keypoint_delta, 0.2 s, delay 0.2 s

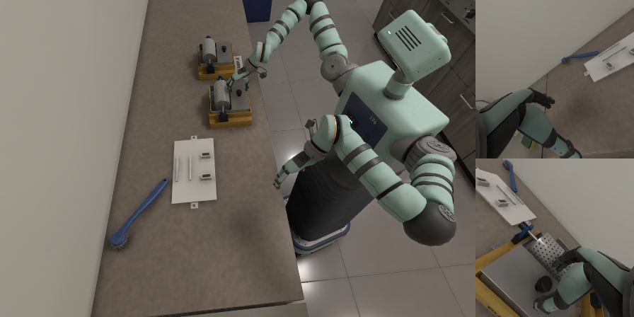R -4 824 908, -1 100 -1, -100 -2 -8, 59, tips 13 3 105, 18 75 105, 4 75 105. L 153 692 377, 0 100 -1, 86 0 51, 81, tips 13 10 103, 18 -89 104, 3 -89 105. Base. Camera 950, -1 84 54, 100 1 0

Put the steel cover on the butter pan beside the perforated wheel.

R522430502505500500496500499t500500500i500500500m500500500 L500500500501500500501500500 B500500500
